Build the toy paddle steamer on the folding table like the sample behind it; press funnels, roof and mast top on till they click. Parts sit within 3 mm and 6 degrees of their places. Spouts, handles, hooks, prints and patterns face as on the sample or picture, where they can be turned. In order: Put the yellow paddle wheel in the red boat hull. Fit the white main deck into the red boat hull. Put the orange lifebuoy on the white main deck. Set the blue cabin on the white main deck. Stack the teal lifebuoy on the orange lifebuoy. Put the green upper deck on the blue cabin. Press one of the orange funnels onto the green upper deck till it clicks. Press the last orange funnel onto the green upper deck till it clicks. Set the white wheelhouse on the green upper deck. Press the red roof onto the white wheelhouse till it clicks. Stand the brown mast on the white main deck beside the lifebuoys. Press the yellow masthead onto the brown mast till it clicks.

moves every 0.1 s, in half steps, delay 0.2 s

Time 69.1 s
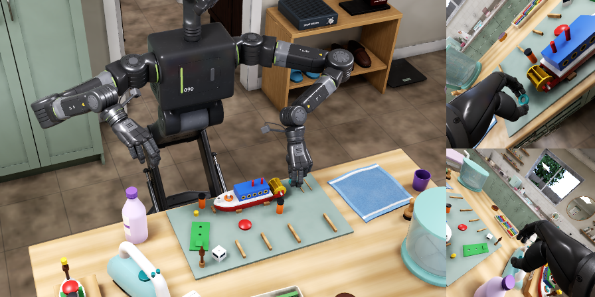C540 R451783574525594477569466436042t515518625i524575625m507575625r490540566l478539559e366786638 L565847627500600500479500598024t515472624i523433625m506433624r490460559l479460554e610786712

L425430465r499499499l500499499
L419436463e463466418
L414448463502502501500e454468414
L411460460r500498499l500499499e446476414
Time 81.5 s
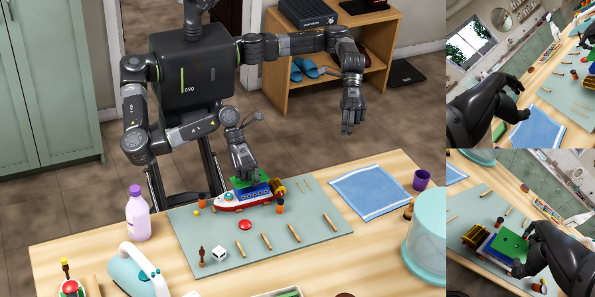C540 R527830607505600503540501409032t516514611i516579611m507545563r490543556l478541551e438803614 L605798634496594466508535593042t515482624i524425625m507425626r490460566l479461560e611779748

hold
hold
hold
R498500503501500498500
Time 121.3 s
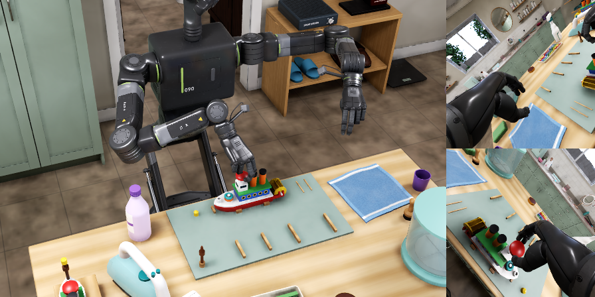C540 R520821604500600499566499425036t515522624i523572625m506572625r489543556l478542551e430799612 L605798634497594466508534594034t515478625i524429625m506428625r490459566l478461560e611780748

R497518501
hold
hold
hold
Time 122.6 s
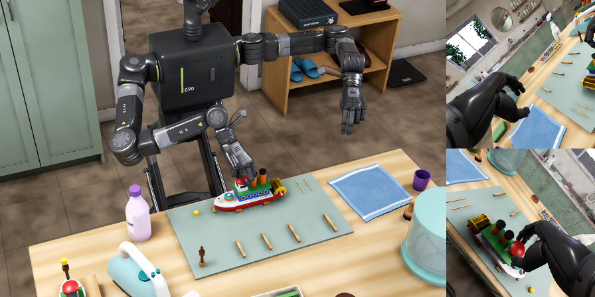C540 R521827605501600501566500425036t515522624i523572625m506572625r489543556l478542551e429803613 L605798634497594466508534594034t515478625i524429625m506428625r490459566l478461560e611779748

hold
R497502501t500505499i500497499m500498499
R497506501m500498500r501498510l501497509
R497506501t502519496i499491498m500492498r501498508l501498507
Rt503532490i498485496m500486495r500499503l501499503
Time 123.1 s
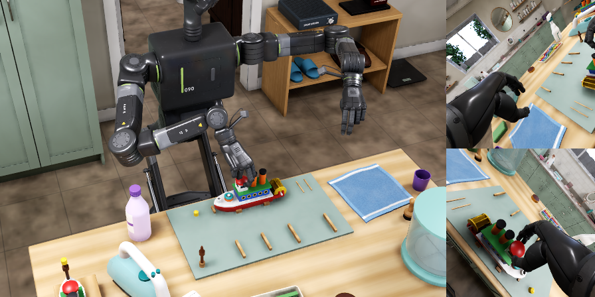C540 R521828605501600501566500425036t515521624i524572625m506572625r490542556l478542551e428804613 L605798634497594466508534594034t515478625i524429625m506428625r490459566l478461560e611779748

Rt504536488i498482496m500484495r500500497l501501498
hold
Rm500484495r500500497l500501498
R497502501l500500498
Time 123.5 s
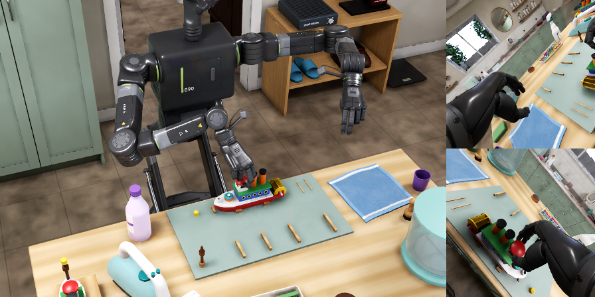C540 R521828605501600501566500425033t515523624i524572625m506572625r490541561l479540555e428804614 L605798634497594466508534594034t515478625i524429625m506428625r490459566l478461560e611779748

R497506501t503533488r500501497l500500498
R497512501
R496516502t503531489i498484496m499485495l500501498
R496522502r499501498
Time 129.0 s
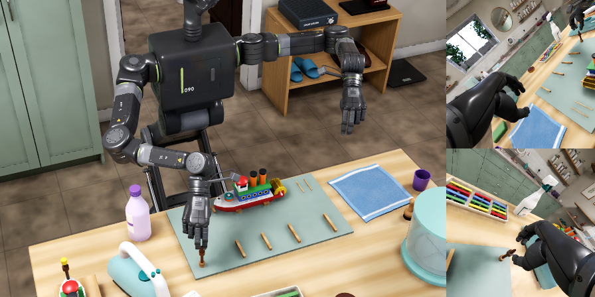C540 R490829539499599483493483402030t515524624i523570626m506570625r490540567l478539560e424799612 L605798634497594466508534594034t515478625i524429625m506428625r490459566l478461560e611780748

hold
R497512501
R497528501
R499542502
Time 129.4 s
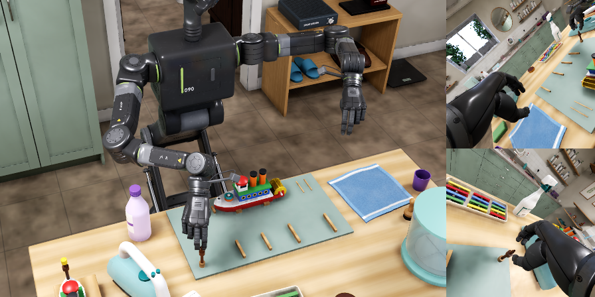C540 R490829539499598482493482402031t515524624i523570626m506570625r490540567l478539560e425799612 L605798634497594466508534594034t515478625i524429625m506428625r490459566l478461560e611780748

R498544503t500502500i500497500m500498500
R496536502t501505499i500497499r500500499l501500499
R496524502t500502500i500498500
R497510501t500504499i500498499m500498499
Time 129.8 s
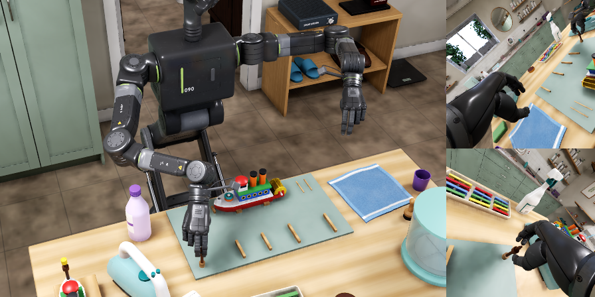C540 R490838539499598483493483402029t515525624i523568626m506569625r490540567l478539560e425803613 L605798634497594466508534594034t515478625i524429625m506428625r490459566l478461560e611780748

Rt500499500i500500501m501500500
hold
Rt500500501i500499501m500498501
Rt500503500i500493499m500495500
Rt500504500i500493499
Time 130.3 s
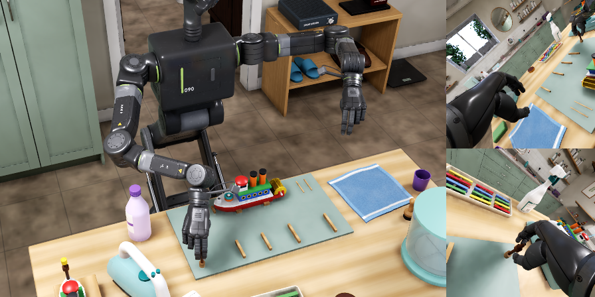C540 R490840539499598483493482402025t515527624i523567626m507567625r490540566l479539559e424805614 L605798634497594466508534594034t515478625i524429625m506428625r490459566l478461560e611780748

Rt500505500i500493500m500495500
Ri500495500m500495500
Rt500503500i500495500m500495500
Rt500499500i500499500m500495500
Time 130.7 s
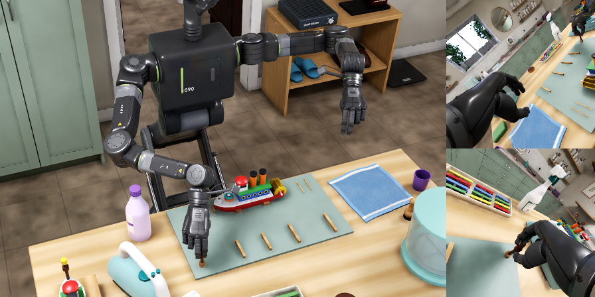C540 R490840539499598483493483402016t515531624i524560625m507562625r490540566l479539559e424805614 L605798634497594466508534594034t515478625i524429625m506428625r490459566l478461560e611780748

Rt500504499i500498499m500499499
Rt501510497i499496498m500498498r500500498l500500499
Rt501513497i499495498m499497498r500500497l500500497
R497496501t501511497
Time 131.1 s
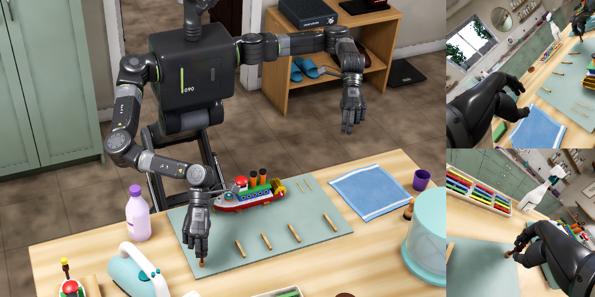C540 R490840539499598483493482402013t515530625i524558626m507558626r490540566l479539559e424805614 L605798634497594466508534594034t515478625i524429625m506428625r490459566l478461560e611780748

R497486501i499494498m500495498r500500497l501500497
R498472503m500495498r500500497
R500460514498498499500l501501498
R502452530498494499500t502510497r500500497l500500498
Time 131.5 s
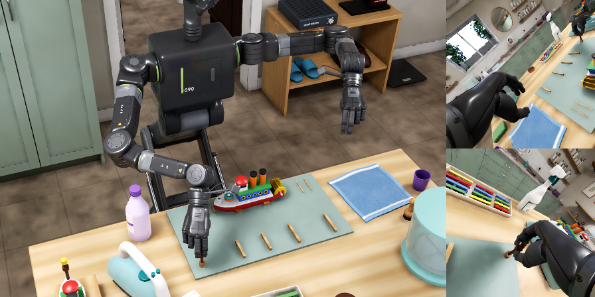C540 R490839539499598483493483402011t515533624i524558625m506559625r490540563l479539556e424804614 L605798634497594466508534594034t515478625i524429625m506428625r490459566l478461560e611780748

R509456559500488500500t502511497l500500498e472486498
R513464585500482500500r500501497l500500498e467492500
R517474605500478500500t501512497i498493498m500495498l500501498e465502503
R520480611503476499500t501513496m500494498e471506505
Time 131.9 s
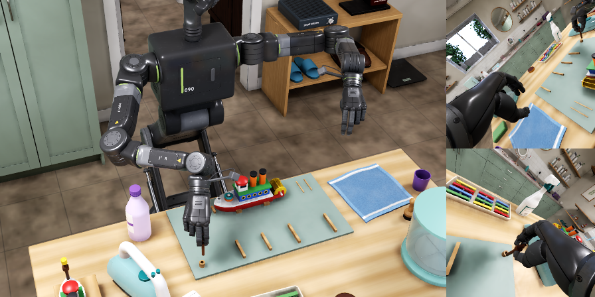C540 R491831545500598482497482402010t515533624i524558625m506559625r490540559l479539554e421802613 L605798634497594466508534594034t515478625i524429625m506428625r490459566l478461560e611780748

R522482615503476499500i498492497m500494497r499501499l500501499e478504505
R521482617502476501500l500501499
R519482616502476501500r500501499
R520482614503476499500
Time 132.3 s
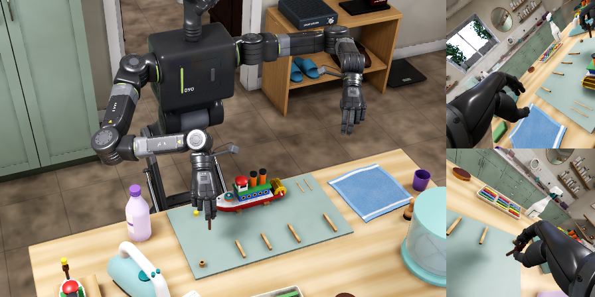C540 R496826567503598482513482403010t515533624i523558626m506559625r490541557l479541552e415802614 L605798634497594466508534594034t515478625i524429625m506428625r490459566l478461560e611780748

R520490604503478499500
R515502589500480500500t502514496i499493498r500502499
R510514562500486500500e504508501
R504518534
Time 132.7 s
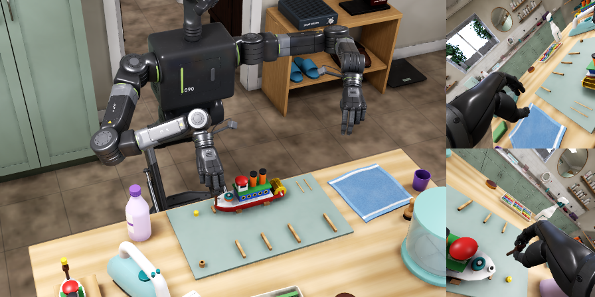C540 R500823590505598483529482406010t515533624i523557625m506558625r490542556l478541551e415804614 L605798634497594466508534594034t515478625i524429625m506428625r490459566l478461560e611780748

R499512512
hold
hold
hold
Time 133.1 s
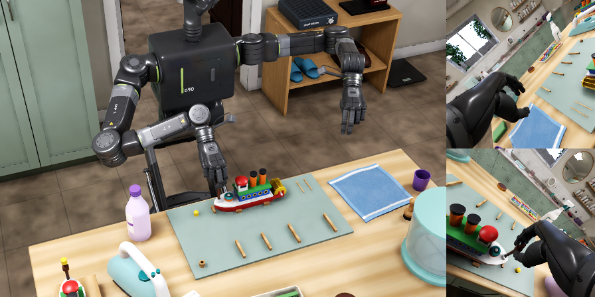C540 R502826599506598483535482408010t515533624i524557626m507558625r490543556l478541551e415805615 L605798634497594466508534594034t515478625i524429625m506428625r490459566l478461560e611780748

R499502497509498501500
R501504496515498503500
R499502497511500502500
R498502499
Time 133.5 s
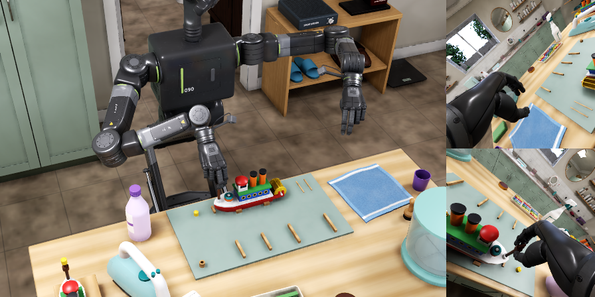C540 R502827599506599487535486408010t515533624i524557626m507558625r490543556l478541551e415805615 L605798634497594466508534594034t515478625i524429625m506428625r490459566l478461560e611780748

R497506501
R497510501
R497512501
R497510501
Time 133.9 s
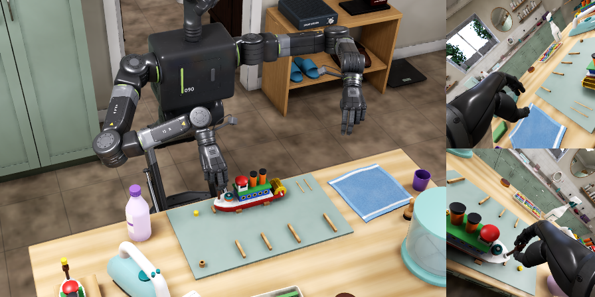C540 R502828598505599490535489407010t515533624i524557626m507558625r490543556l478541551e416806615 L605798634497594466508534594034t515478625i524429625m506428625r490459566l478461560e611780748

R497506501
hold
hold
hold
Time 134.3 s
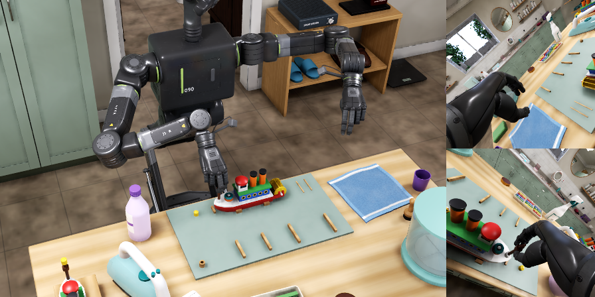C540 R502830598505599490535489407010t515533624i524557626m507558625r490543556l478541551e415807615 L605798634497594466508534594034t515478625i524429625m506428625r490459566l478461560e611780748

R497504501
R497508501
R497508501
Rt502511497i499494498m500496499
Rt501504499i500498499m500499499
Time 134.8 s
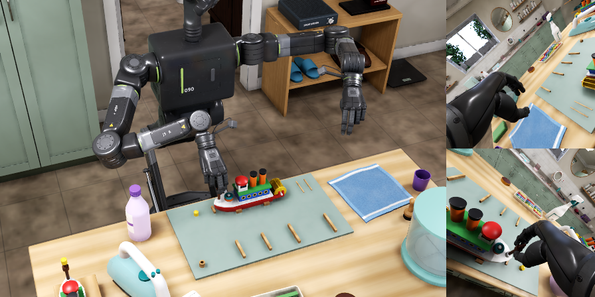C540 R502831598505599490535489407010t515533624i524557626m507558625r490543556l478541551e415808615 L605798634497594466508534594034t515478625i524429625m506428625r490459566l478461560e611780748

Rt500499500i500501500m500501500
Rt500499500i500501500m500501500
Rt500498500i499502500m500502500
R497500501t500498500i500503500m500502500
Rt500494500i500508500m500506500r500499501l500499501
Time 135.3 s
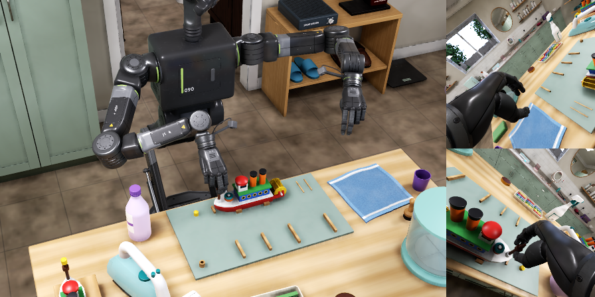C540 R502832598505599490535489407013t515531624i524559626m507560625r490543556l478541551e415808615 L605798634497594466508534594034t515478625i524429625m506428625r490459566l478461560e611780748

Rt500493500i500510500m500508500r500499502l501498503
Rt500495500r500498506l500498505
Ri500504500r500499504
Ri500501500r500497504l500500502
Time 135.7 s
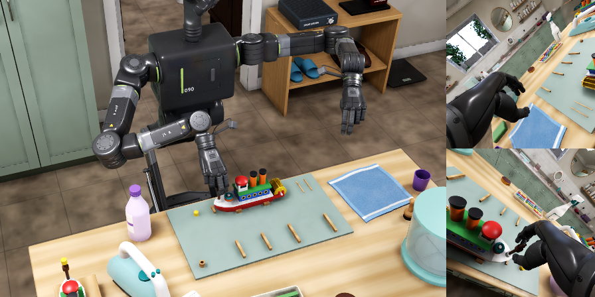C540 R502832598505599490535489407024t515526624i524566626m507565625r490542557l478540552e415808615 L605798634497594466508534594034t515478625i524429625m506428625r490459566l478461560e611780748

Rr500499505l500501503
hold
hold
Rl501499502
